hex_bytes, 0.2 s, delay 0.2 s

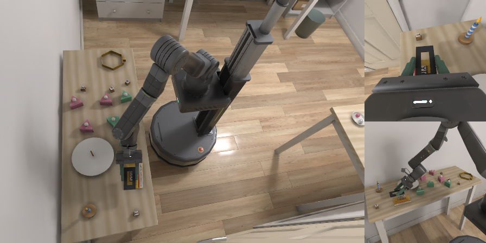R -38 1068 244, 8 61 -79, -99 0 -10, 50. Base. Camera 1145, 16 88 45, 98 -18 0

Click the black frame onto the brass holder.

78D7F0805800800800A29800800800
